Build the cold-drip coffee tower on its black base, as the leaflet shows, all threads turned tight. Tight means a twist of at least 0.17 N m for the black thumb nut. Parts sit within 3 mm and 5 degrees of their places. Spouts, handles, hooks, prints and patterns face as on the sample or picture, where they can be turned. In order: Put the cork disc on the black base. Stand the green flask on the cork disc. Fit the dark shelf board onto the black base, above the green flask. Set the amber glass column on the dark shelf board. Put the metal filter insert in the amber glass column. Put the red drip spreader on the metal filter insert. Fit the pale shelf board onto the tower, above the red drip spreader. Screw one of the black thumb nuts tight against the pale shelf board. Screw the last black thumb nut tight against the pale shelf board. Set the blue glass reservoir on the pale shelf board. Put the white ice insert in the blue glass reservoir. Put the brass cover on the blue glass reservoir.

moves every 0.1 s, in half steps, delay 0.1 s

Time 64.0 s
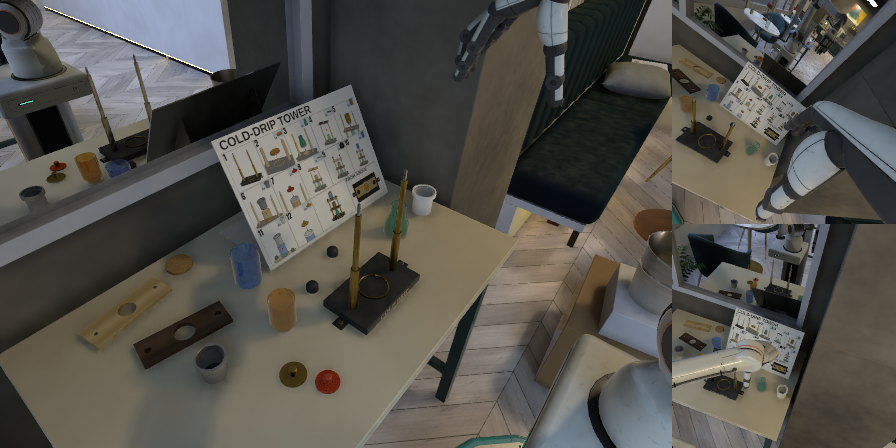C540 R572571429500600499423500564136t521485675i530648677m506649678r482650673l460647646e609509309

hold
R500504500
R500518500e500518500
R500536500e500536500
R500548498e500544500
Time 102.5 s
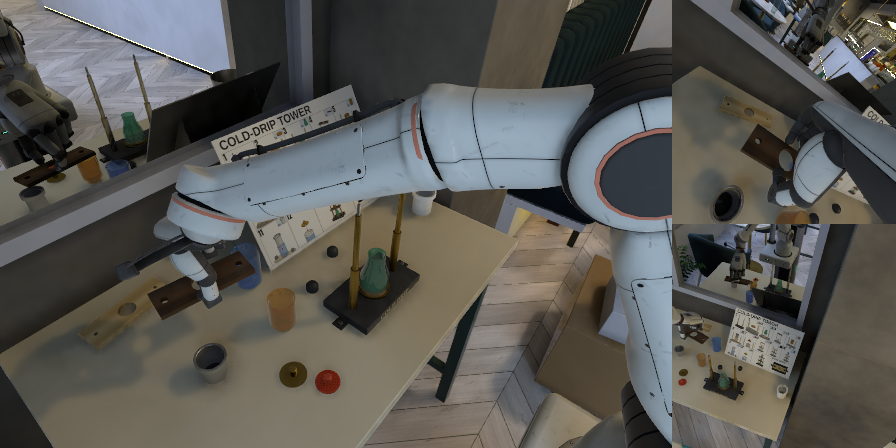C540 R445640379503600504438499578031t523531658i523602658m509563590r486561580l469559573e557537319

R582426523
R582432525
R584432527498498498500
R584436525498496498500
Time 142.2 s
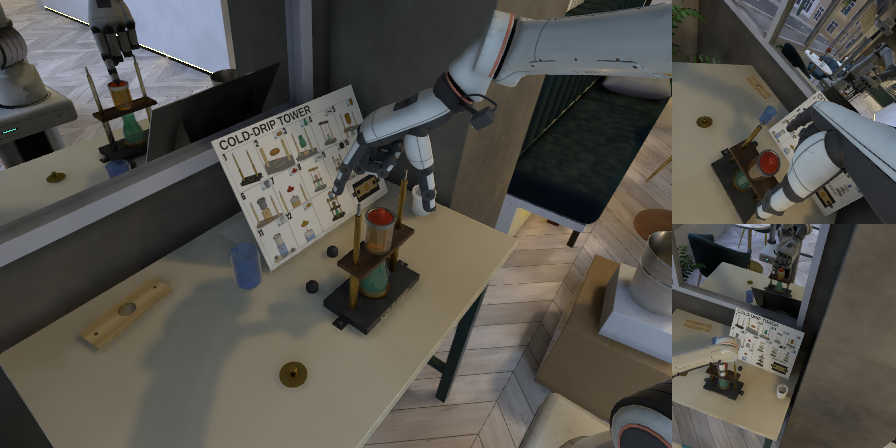C540 R523613406497600499403497524099t522485675i522649676m509562606r486557593l470556585e593527310

hold
R492480503t500508502i500490502
R477464508t500514502i500485502
R449462509t500516501i500484501
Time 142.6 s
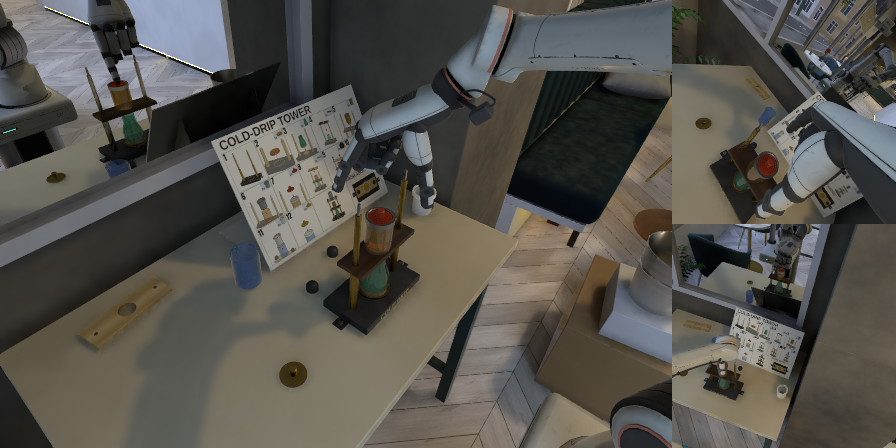C540 R521610407497600499403497524091t522489676i522641678m509562606r486557593l470556585e593527310

R423472506t500511500i500488500
R405486502t500509500i500488500
R396500497t499511500i499488500
R396512493t499511500i499488500
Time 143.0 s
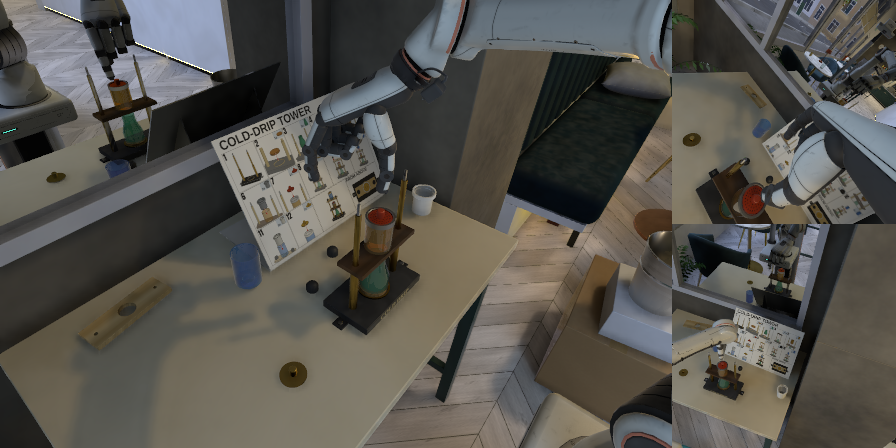C540 R504606408498600498403498524066t522506677i522623678m509562606r486557594l470556585e589528316

R400520491t500510500i500488493
R399526489502502504500t501509499i501489487
R401530487502506504500t500509495i500495491
R403532485502510502500t500509488i500499495
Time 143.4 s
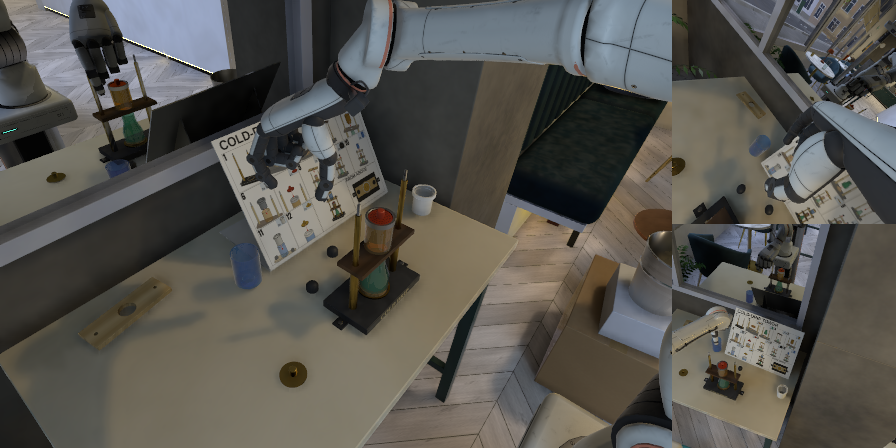C540 R481611406498600498403499525043t522519676i522606668m509562606r486557594l470556585e580530324

R401536485502514502500t501503498i500498499m500500499l500500499
R401538483502516502500t500500505i501495498m500500496r500500496l500500497
R407540484504518502500t500499500i500501500m500499500r500500501l500499500
R407540482504518502500t499502494i500501500r500500501l500500501
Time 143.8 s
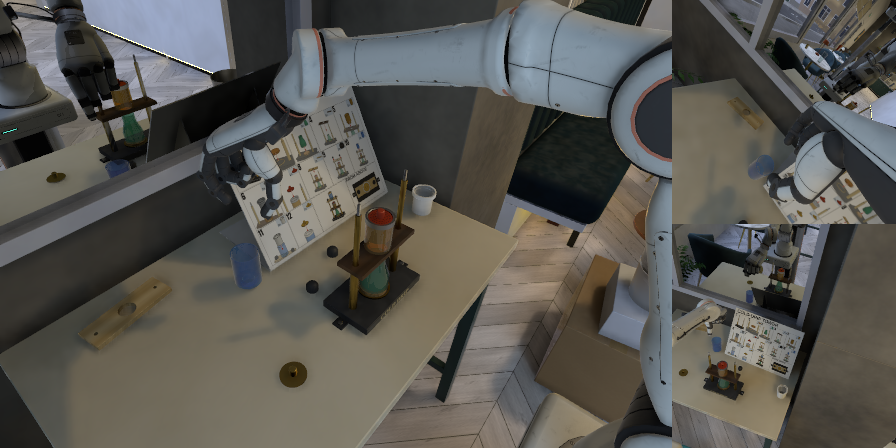C540 R459619403499600498406500535037t522524674i522603665m509562603r486557591l470556583e569534329

R408542480502516502500t499506493i500499500m500500499r499500500l501500500
R408546480502516500500t499506496i500495499m500500495r500500496l501501496
R408548480504516500500t500504499r500500496
R408550478504512502500m500500495r500500496l501501496
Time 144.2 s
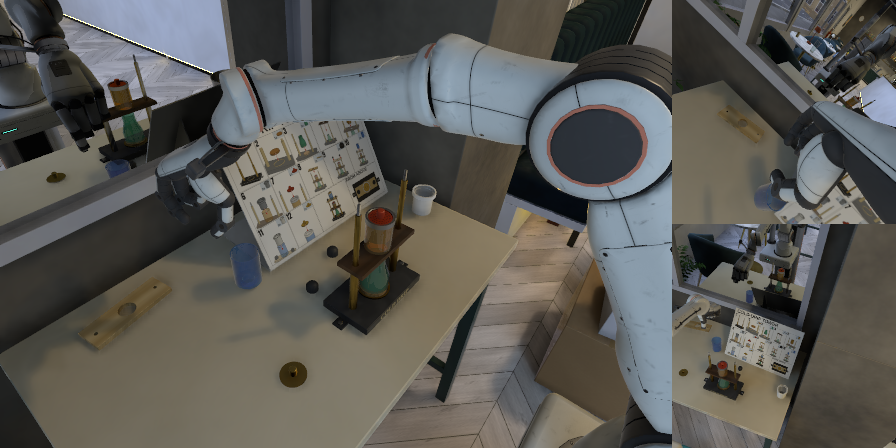C540 R439629399500600499412501547029t521531666i522601665m509562601r486557590l470556581e556541332

R412550478502508502500t500495499i499505501m500500505r500500503l500500503
R414554477502506502500t500496497r500500503l500499502
R416558475r500500503l500500502
R420560475r500500502l500500502
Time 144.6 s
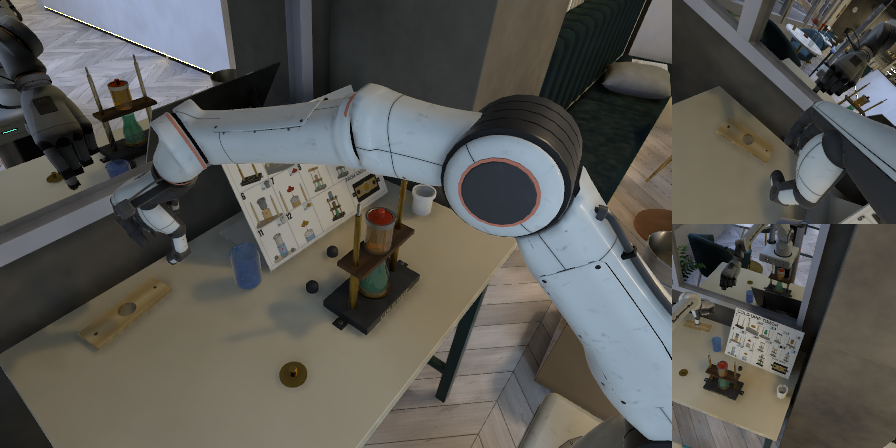C540 R419641394501600499414501552034t521527664i521605666m509561605r486557592l470556582e541553334

R422562473
R429566472
R439566473
R458560479
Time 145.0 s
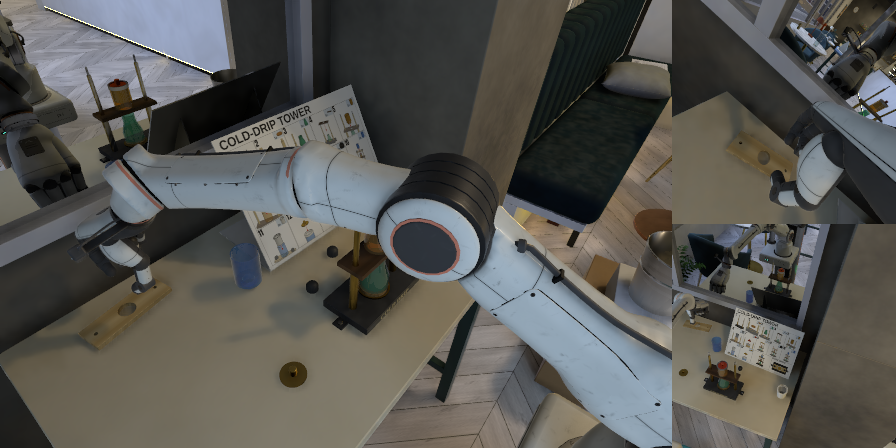C540 R403655388501600500414501552035t522527664i521606666m509561605r486557593l469556584e528568335

R477546487
R492526495
R500512500
R502502502
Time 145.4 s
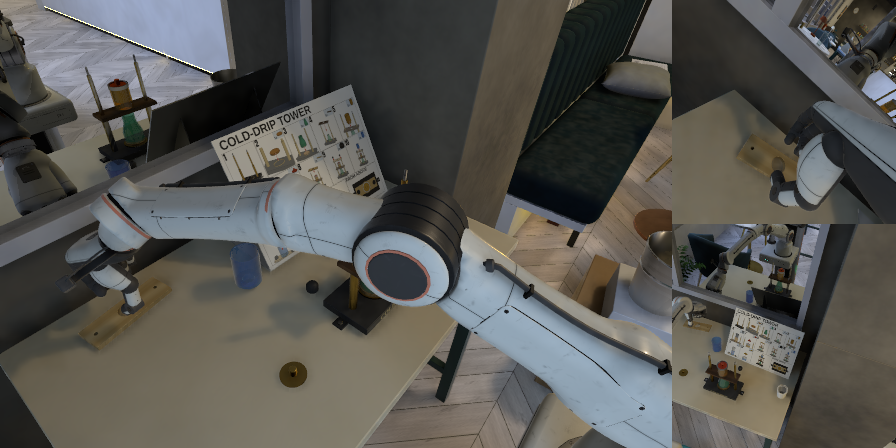C540 R398664386500600500414500552035t522527664i521606666m509561605r486557593l469556584e522576334

hold
R502498500
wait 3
R504496500
hold
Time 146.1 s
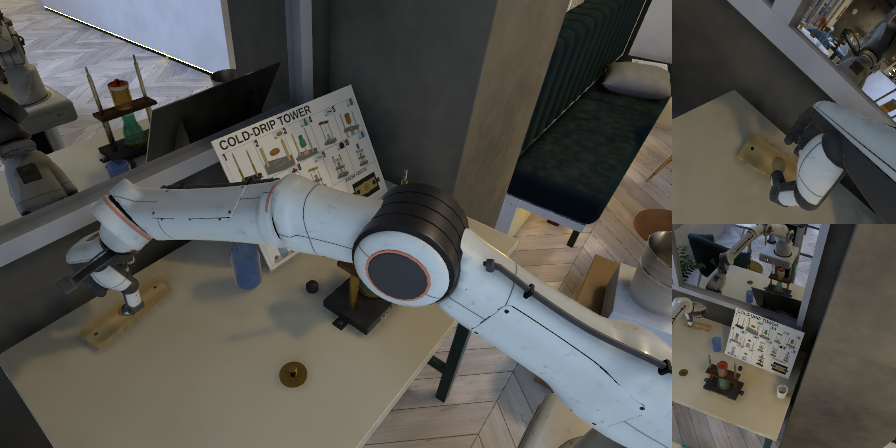C540 R398664386500600500414500552035t522527664i521606666m509561605r486557593l469556584e522576334

hold
hold
R504510502
R504524502
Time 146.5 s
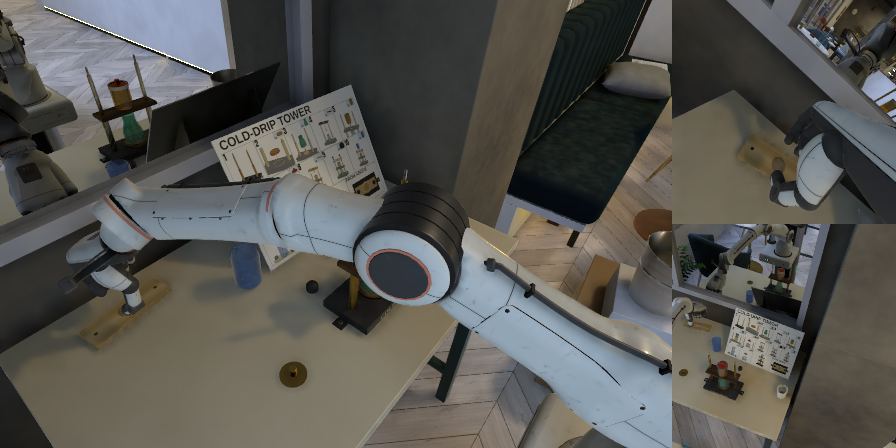C540 R398664386500600500414500552035t522527664i521606666m509561605r486557593l469556584e522576334

R504534502
R502534502
R502528500
R502520500t501502496i501498495
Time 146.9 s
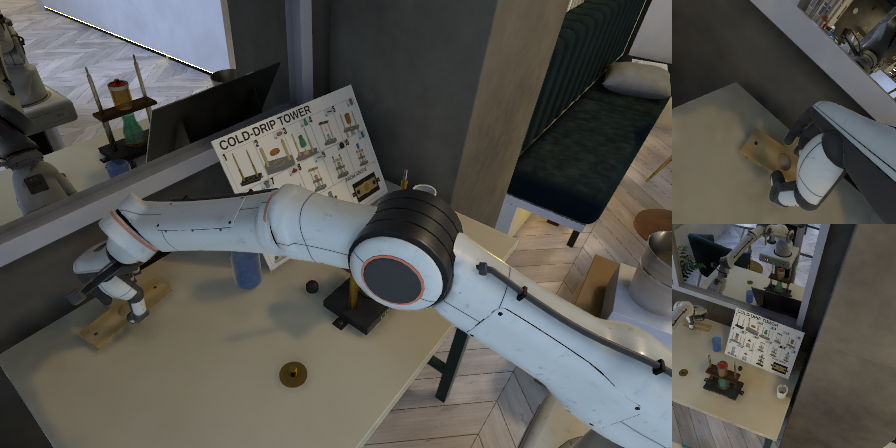C540 R398672386500600500414500552035t522527664i521606666m509561605r486557593l469556584e521579335

R502508500t502505491i502496491
Ri502496492
Rt501503496i501496497
Rt499500503i500498500
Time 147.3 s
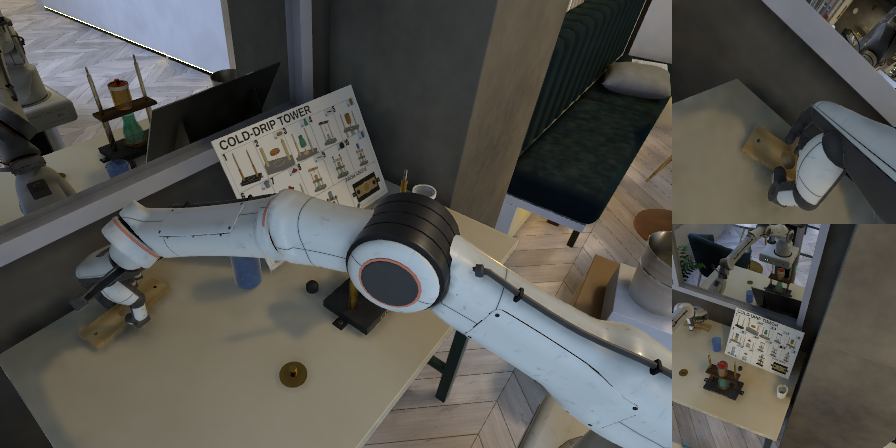C540 R398674386500600500414500552028t523532655i523601657m509561605r486557593l469556584e521580335

R502496500t500506500i501493498m500500497r500501497l501500498
Rt501512496i502488495m500499495r500500496l501501496
R502496500t502514493i502488495m500500495r500500496
R502492500t502512495i502490497m500500495r500500496l501501496
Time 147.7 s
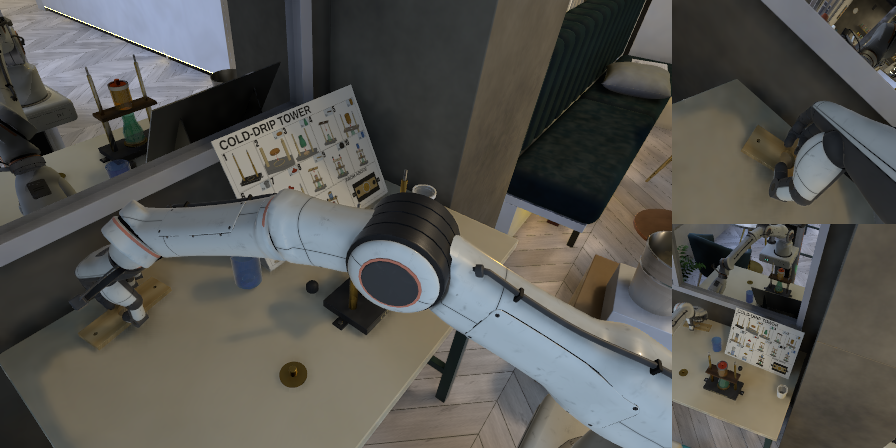C540 R398674386500600500414500552013t524541653i525590653m509561601r486557590l470556581e521580335

R502488500t500497502i499502504m500501505r500500504l500499504
R504484500t500495504i499501505
R504478500t499498503i499500503
R502472500t500505501i500496501
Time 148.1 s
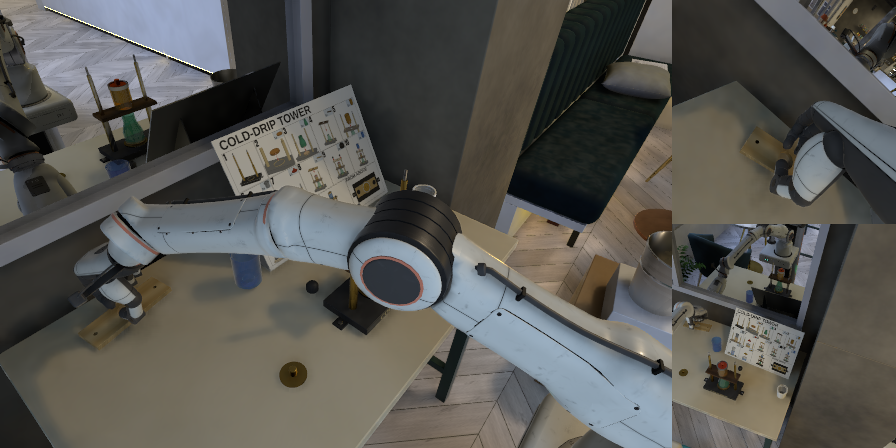C540 R398671386500600500414500552011t524543654i525588656m509562605r486557593l470556584e521579335

R502466500t500507500i501495500
R502466500i500495500
R502478500t500503500i501495500
Rt500502500i501495500
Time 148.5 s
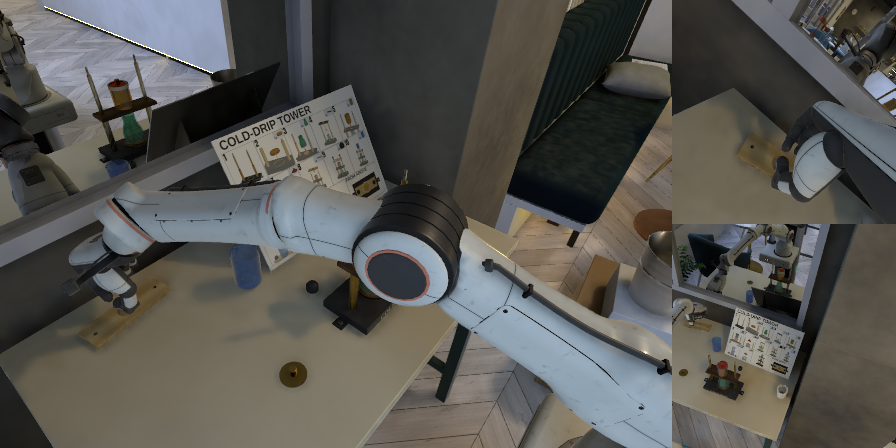C540 R398665386499600500414499552001t524550654i525583657m509562605r486557594l470556585e522577335

Rt500503500i501495500
Rt500504500i500495500
Rt500504500i500495500
Rt500498500i499505499
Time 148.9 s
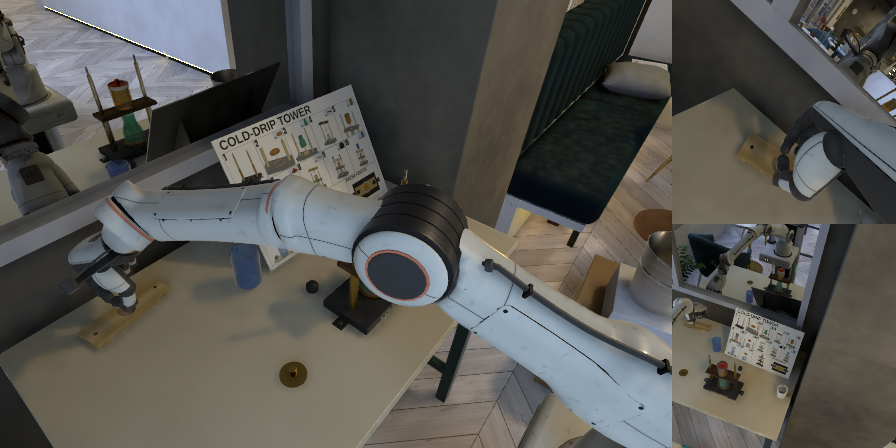C540 R398665386500600500414500552000t524553655i526577657m509562605r486557594l470556585e522577335

Rt500491500i499512499
Rt500485501i498517499
Rt499484501i498517500
Rt498484506i497517507
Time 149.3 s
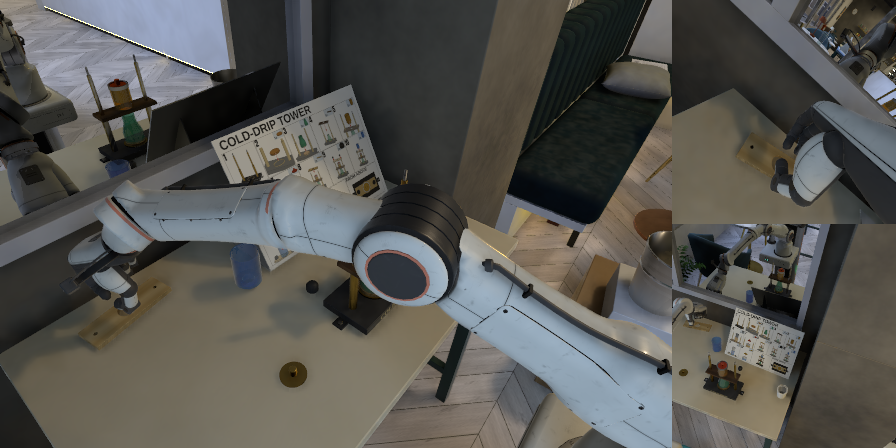C540 R398665386500600500414500552013t524542655i525591656m509562605r486557594l470556585e522577335

Rt495488509i498509507
Rt497493507i498507508
Ri499503504
hold
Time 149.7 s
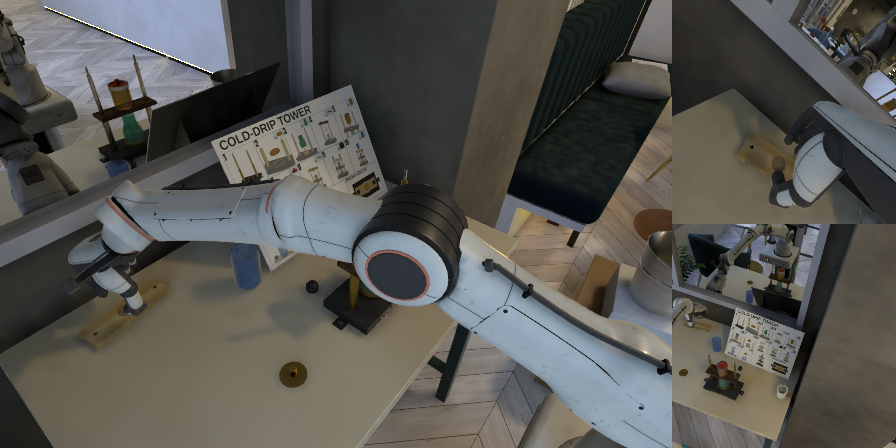C540 R398665386500600500414500552035t520527664i522606665m509562605r486557594l470556585e522577335

hold
Rt501499500
hold
hold
R502508500i500500499
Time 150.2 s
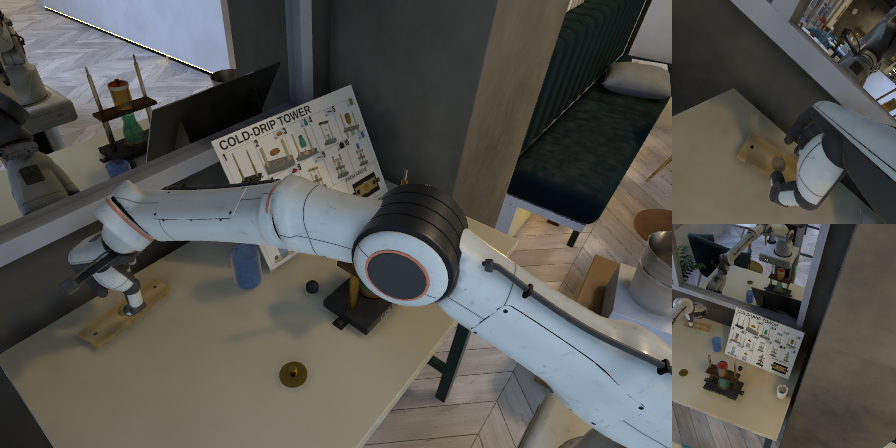C540 R398665386500600500414500552036t522527664i521606666m509562605r486557594l470556585e522577335

R502522500
R502532500
R502530500
R502524500
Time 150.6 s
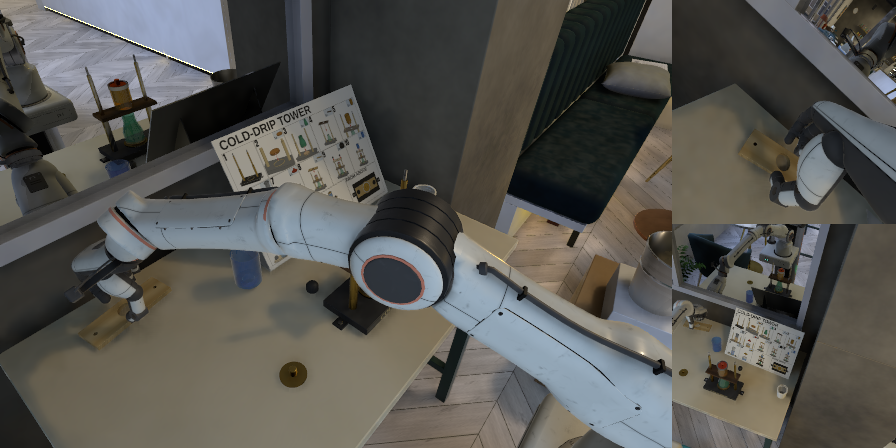C540 R398670386500600500414500552036t522526664i522606665m509562605r486557594l470556585e521579335

R502516500t501503495i501497495
R502510500t502505491i502495491
Rt501505492i501495493
Rt501503497i501495497
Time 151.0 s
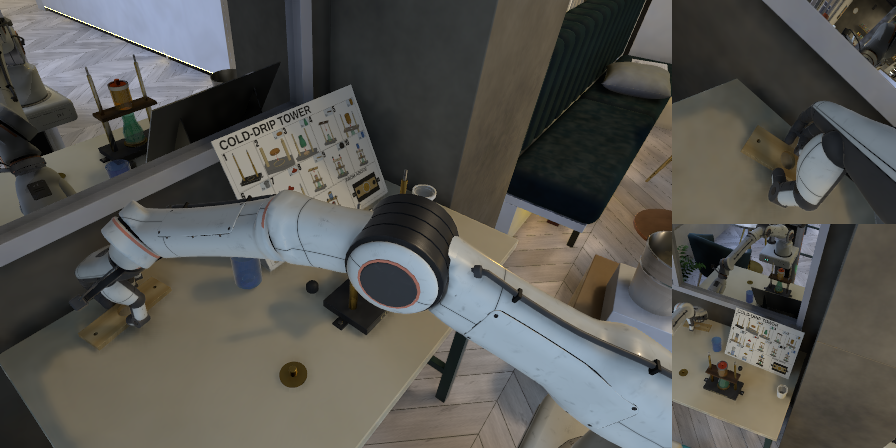C540 R398674386500600500414500552030t523531657i523602658m509562605r486557594l470556585e521580335

Rt499501503i500497500
Rt499503503i501495500m500500497r500500497l500500497
R502494500t500506500i501495498m500499495r500500496l501500496
Rt500506498i501495497r500500496
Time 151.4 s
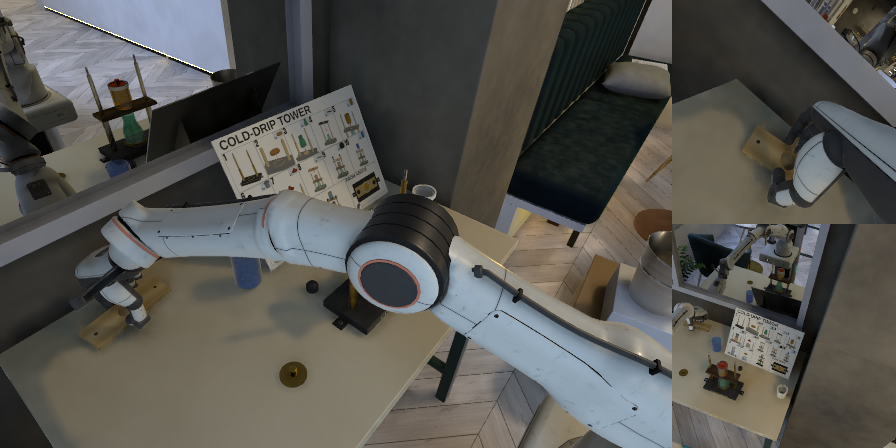C540 R398674386500600500414500552030t523530659i523601658m509562603r486557592l470556583e521580335

R502494500t500507497i501494497m500500496r499501496l501501497
R504488500m500501496l500501497
R504482500t500508497i501493497r500501497
R502478500t500509497i501492497m500501497r500501497l500501498
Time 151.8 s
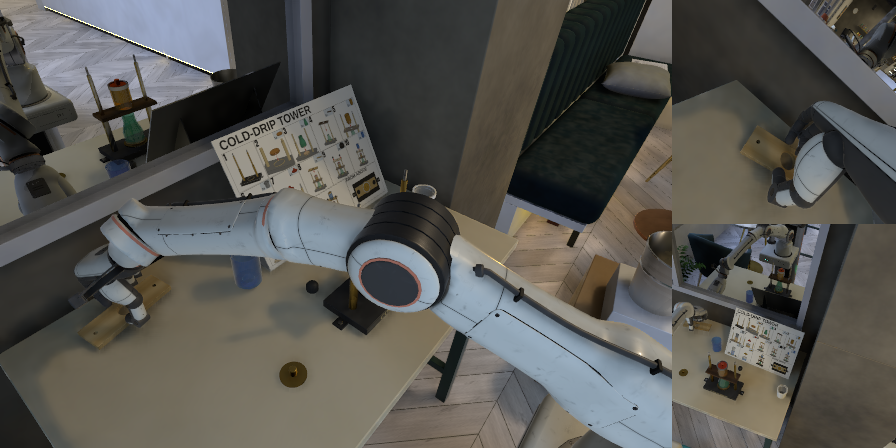C540 R398672386500600500414500552030t523530658i523601657m509562598r486558587l470557579e521580335

R502472500
R502466500t500511497i501491497m500500498r500501498l500501498
R502466500
R502478500t501512497i502490497m500500498r500501498
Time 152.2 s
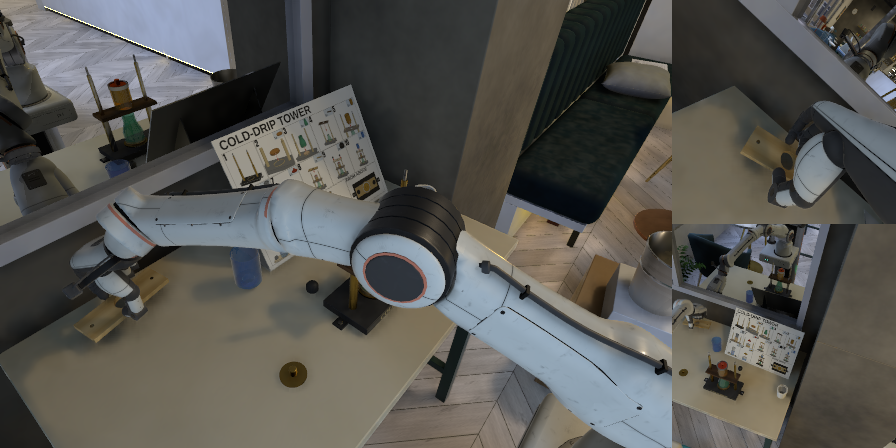C540 R398667386500600500414499552030t523530658i523602657m509563595r486559584l469558576e522578335

hold
Rt501514496i502489496m500501498r499501498l501500499
hold
R504494500t501515495i501487496m500500498r500501498l500501498
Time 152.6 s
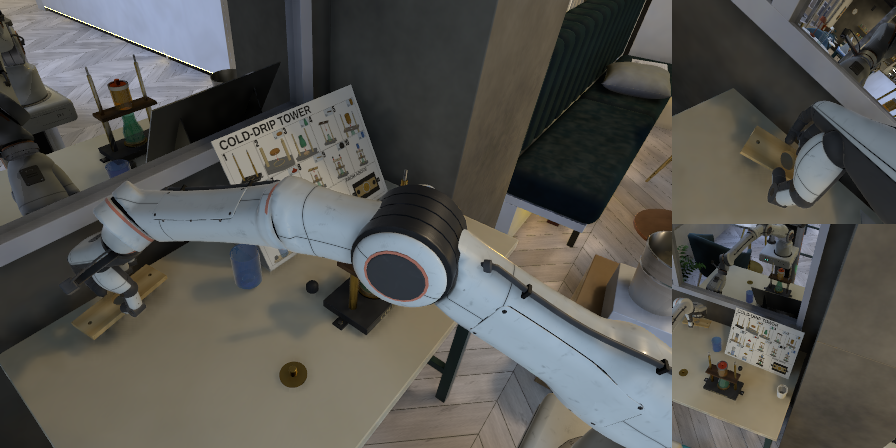C540 R398665386500600500414500552031t523530658i524602657m509563593r486560582l469558575e522577335

R516486502
R530474505t501516495m500500498r500501498l500501498
R547458509
R563448511
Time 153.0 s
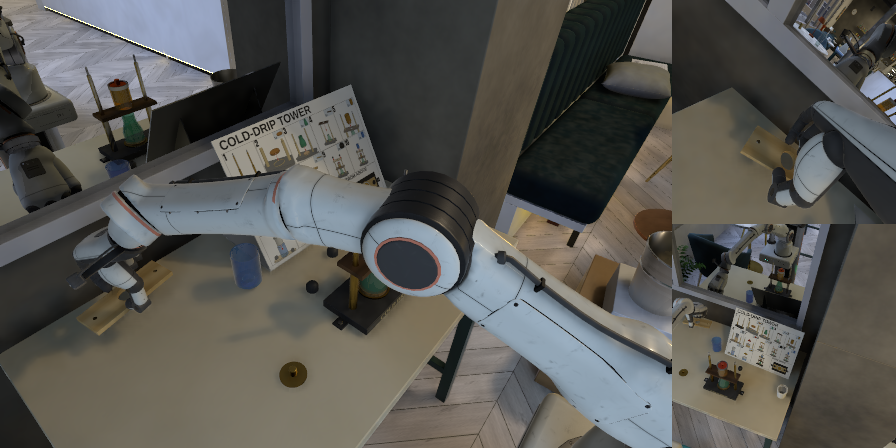C540 R402662387499600500414499552031t523530658i523602657m509563590r486561580l469559573e524573335

R577440514
R585436517
R585436515498502498500
R587436515498504498500
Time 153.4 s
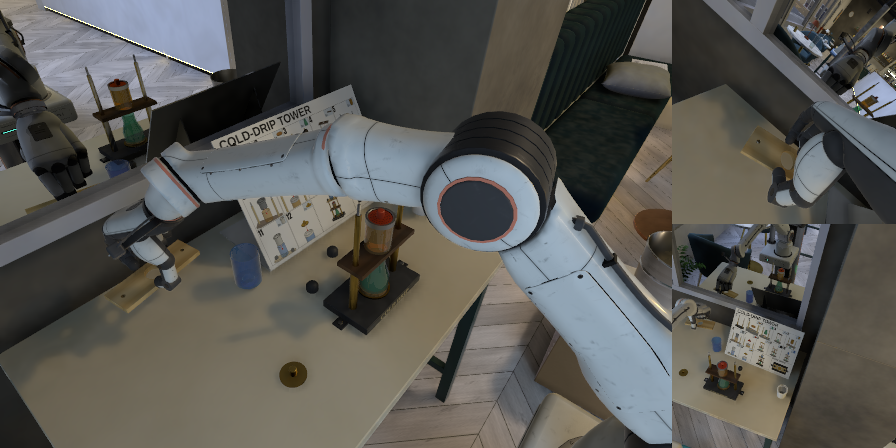C540 R418649390498600501415498552031t523531658i523602657m509563590r486561580l469559573e537556333

R589436518498504498500
R587438517496504496500
R589438516496504496500
R587440515498506498500
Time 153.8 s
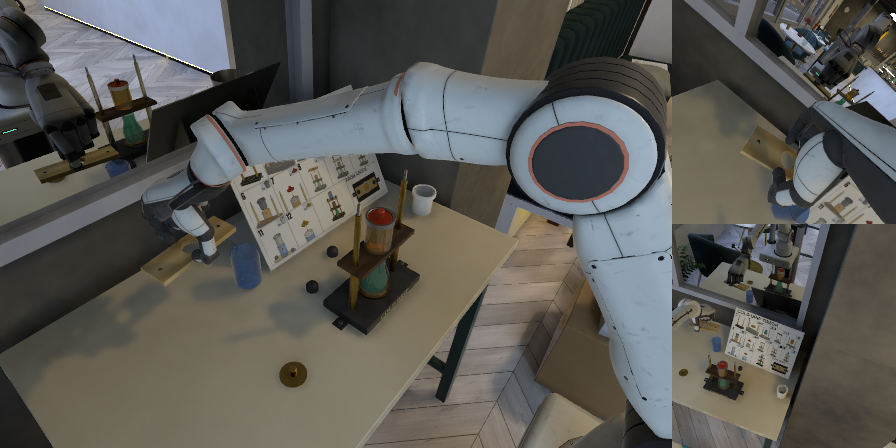C540 R437636394499600500416499555031t523531658i523602657m509563590r486561580l469559573e552543330

R589442516498506498500
R589442514498506496500
R591442516498506496500
R591442516498506496500
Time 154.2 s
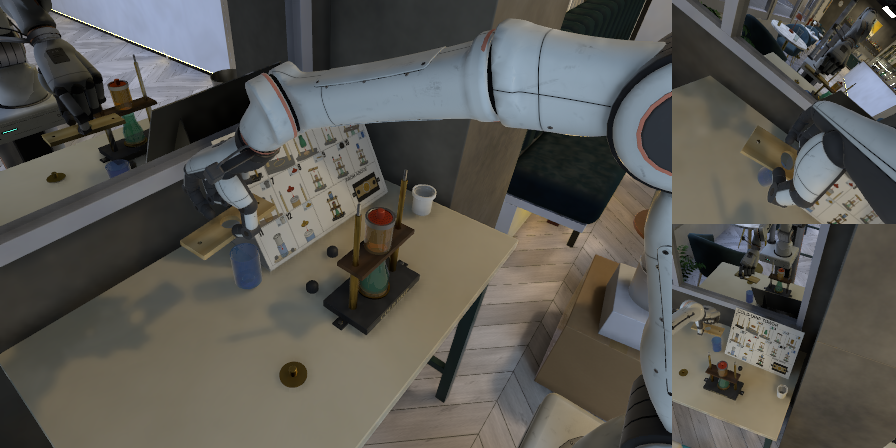C540 R456623397499600499419499559031t523531658i523602657m509563590r486561580l469559573e566534324

R591444514496506496500
R591444514
R593446514498504498500
R595448512498506496500
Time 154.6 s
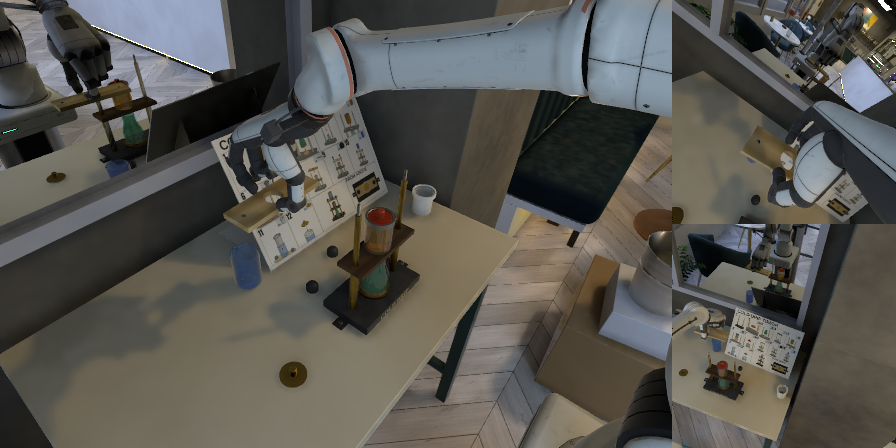C540 R476612400499600498421501562031t523531658i523602657m509563590r486561580l469559573e579529318

R595450512498506496500
R595452512
R599458511498502498500
R600464509498502498500
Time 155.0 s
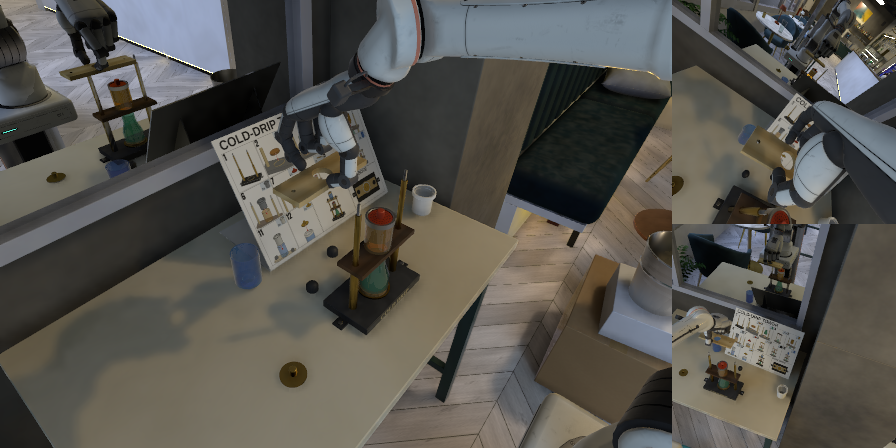C540 R497601403499600498424501565031t523531658i523602657m509563590r486561580l469559573e591527309

R600478505
R593494500
R569514495
R543526495
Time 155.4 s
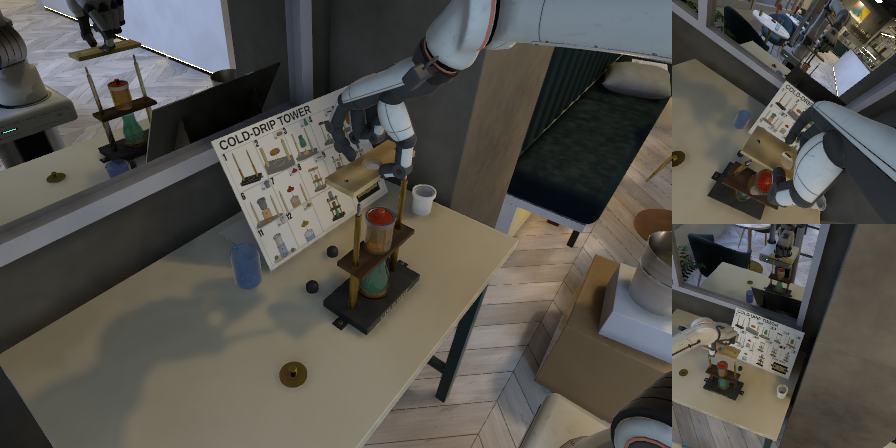C540 R517598404499600498424501565031t523531658i523602657m509563590r486561580l469559573e598527300

R518522498
R506512499
hold
R500500500
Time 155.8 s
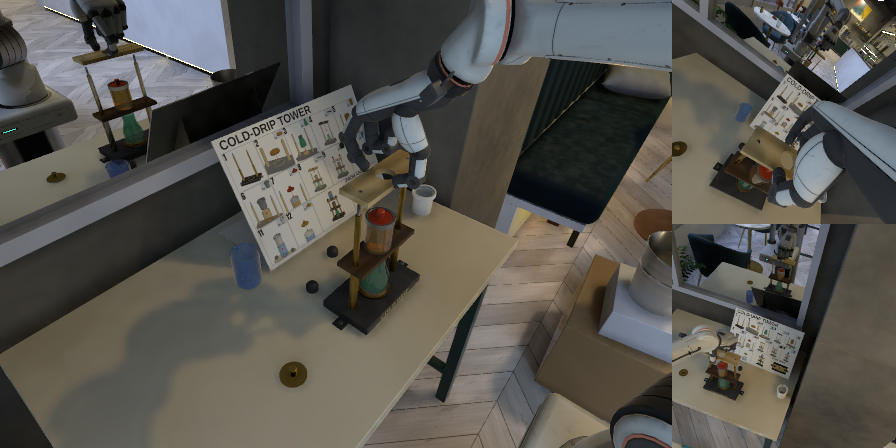C540 R521602403500600497424502565031t523531658i523602657m509563590r486561580l469559573e599527297

R500498500500500498500
hold
hold
hold
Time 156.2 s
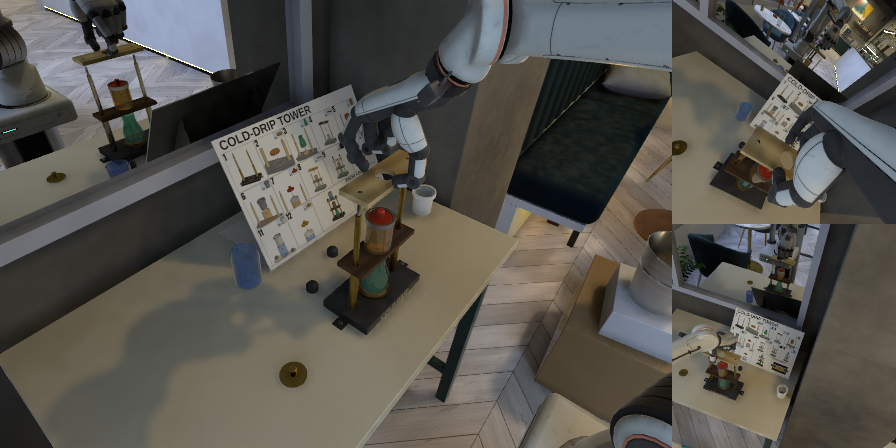C540 R521602403501600497424503565031t523531658i523602657m509563590r486561580l469559573e599527297

Rt501516494m500501499
hold
R500500500
hold
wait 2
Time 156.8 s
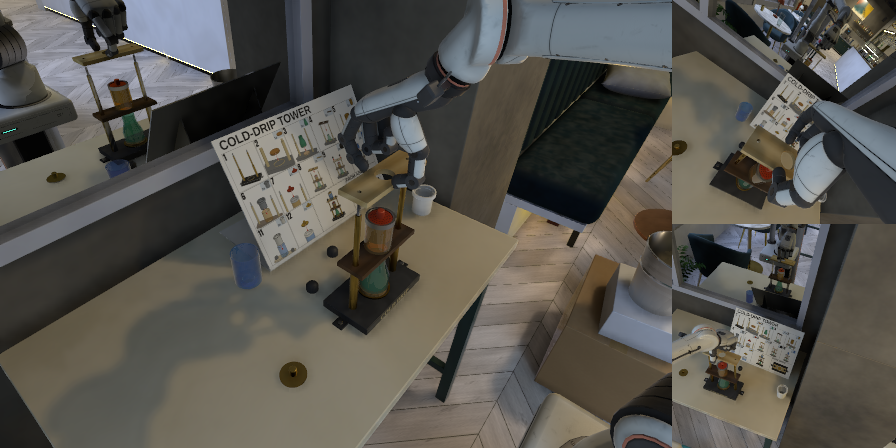C540 R520603403501600497424503565031t523531658i523602658m509564589r486561580l469559573e599527298

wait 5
R502506498
R502512496502498502500
R502512496
R502508498
R500506498
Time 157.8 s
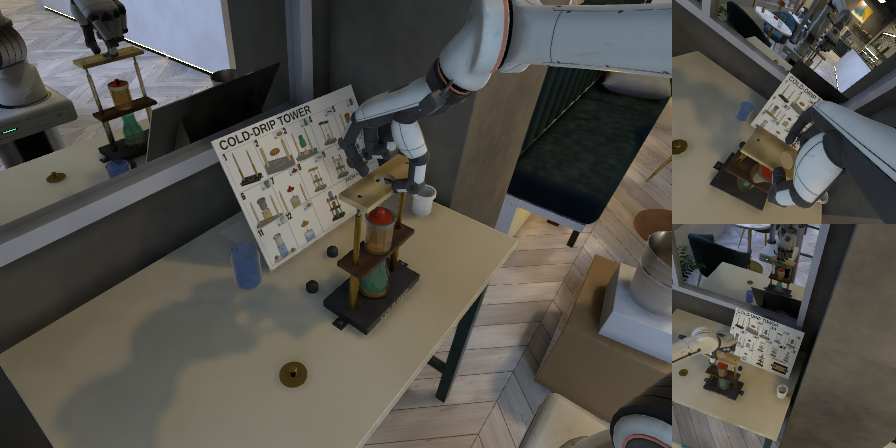C540 R521605402500600498424501564031t523531658i523602658m509564589r486561580l469559573e599527297

R500504500
R500502500
R500500498
R502500498
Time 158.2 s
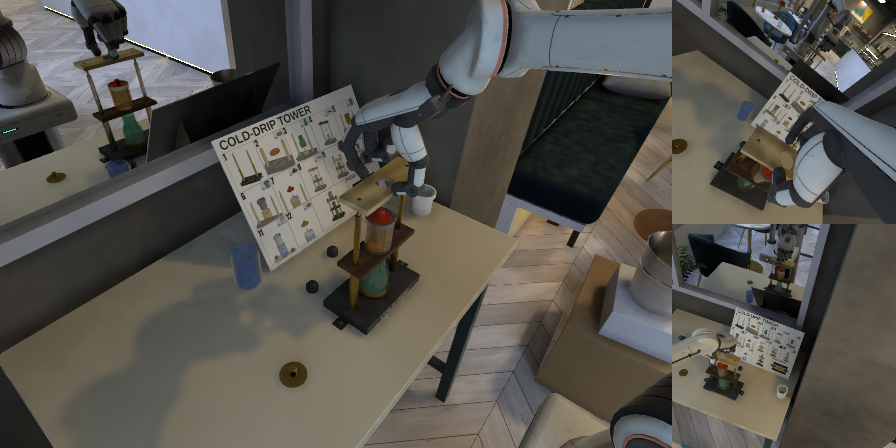C540 R521606402500600498424501565031t523531658i523602658m509564589r486561580l469559573e599527297

R502500498
R502502500
hold
R500500502
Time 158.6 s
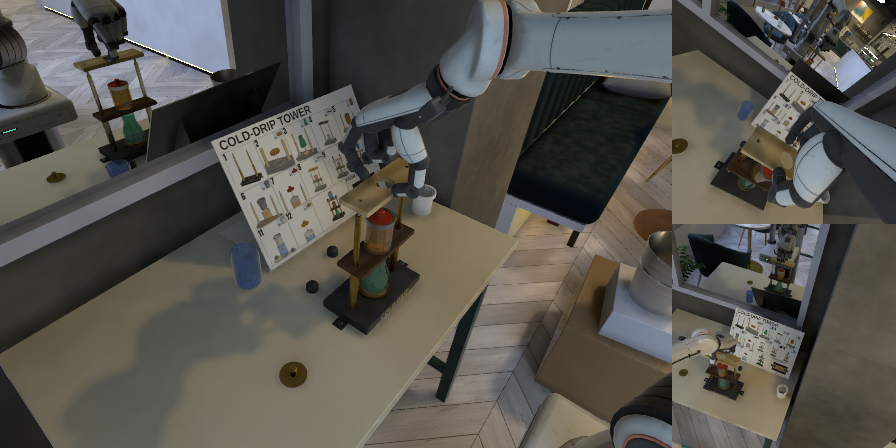C540 R521606402500600498424501564031t523531658i523602658m509564589r486561580l469559573e599527297

R500500500
R500504500
R500504498
hold
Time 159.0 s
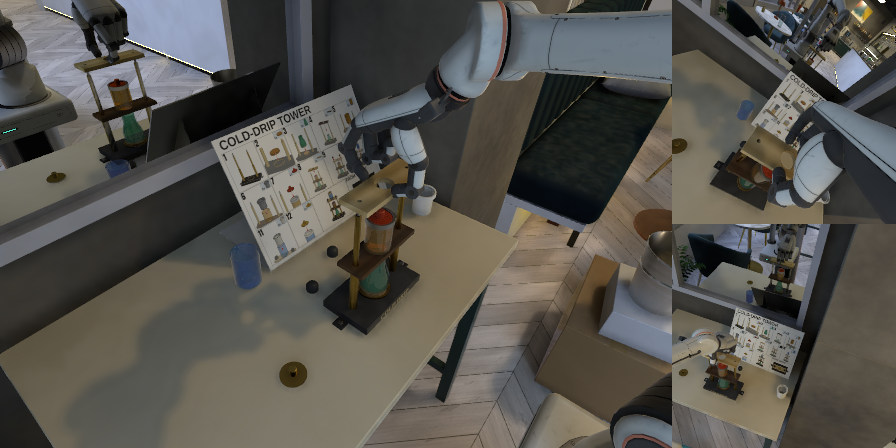C540 R521607402500600498424501565031t523531658i523602658m509564589r486561580l469559573e599527297

R502500498
hold
hold
R500508500
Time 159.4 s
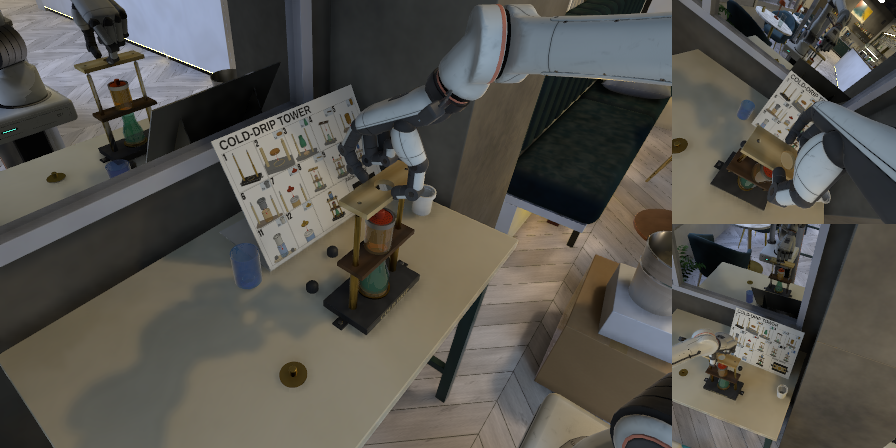C540 R521608402500600498424501565031t523531658i523602658m509564589r486561580l469559573e599527297

R500516500
R502518500
R502514500
hold
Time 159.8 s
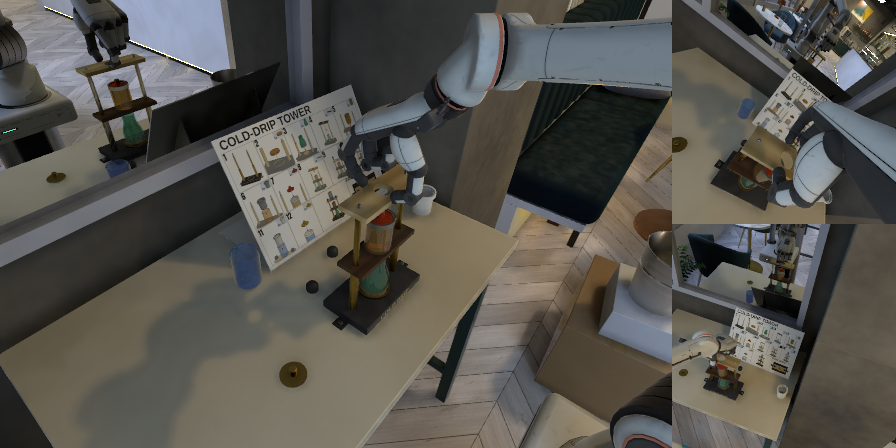C540 R521610402500600498424502565031t523531658i523602658m509564589r486561580l469559573e599527298

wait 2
Rt500508497i501493498
Rt500500501i500499500
R500498500t499499502i499501502
R500496500t497499502i499502504
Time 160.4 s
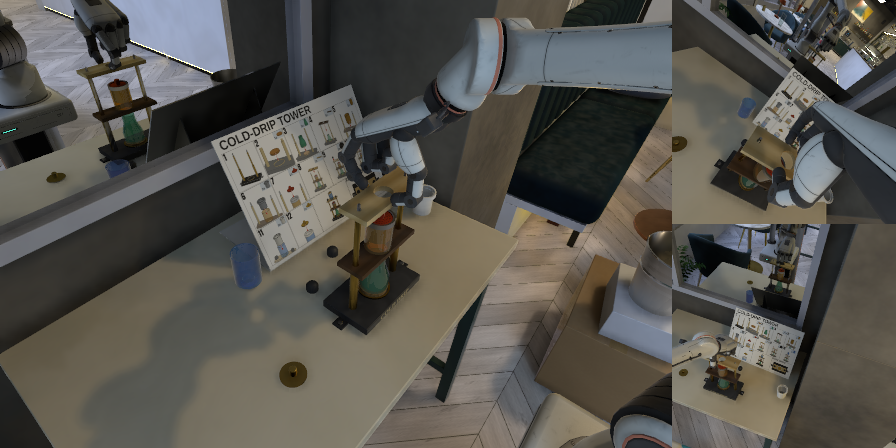C540 R521611402500600498424501565031t523531658i523602658m509564589r486561580l469559573e599527298

R500492498t499498504i499503505
R502488498t498497506i499503505
R502482500t497497506i499503506m500498506r500498505l500500503
R502480500t500498504m500499508l501497507
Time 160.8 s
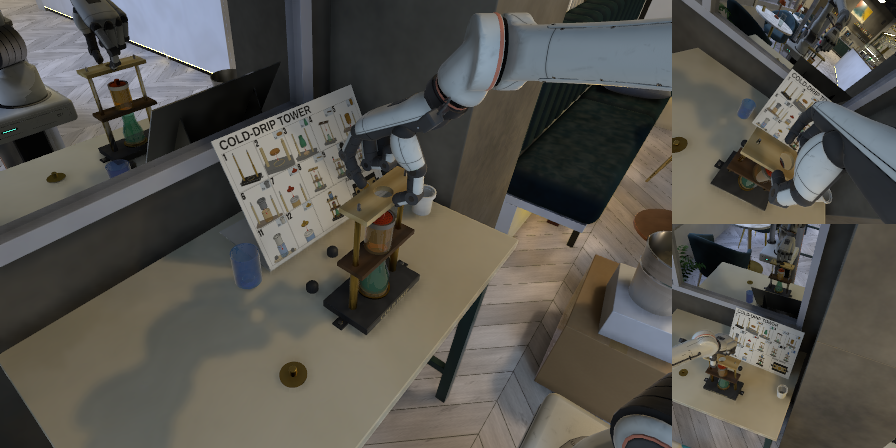C540 R521609402500600498424501565036t520527664i521606665m509564589r486561580l469559573e599527297

R500476500t500499501m500500508r500496506l502495506
R500476500t502499500m500500508r500498508l501498506
R500484498t501499500m500499507l501499505
R502494498m500499505r500501505l500501504
